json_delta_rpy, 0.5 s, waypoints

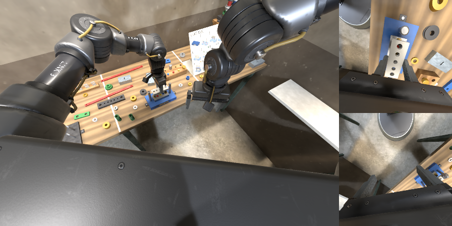R 375 -96 298, 0 0 -100, 0 100 0, 110. L 605 130 111, 0 0 -100, 82 57 0, 40. Base. Camera 116 8 697, 48 6 -88, 12 -99 0

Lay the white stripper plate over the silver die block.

{"right": {"position": {"x": -0.5, "y": -0.3, "z": 0.1}}, "left": {"position": {"x": 0.0, "y": 0.3, "z": -19.8}, "rotation": {"roll": 0.0, "pitch": -0.2, "yaw": 0.0}, "grip": 0.00}}
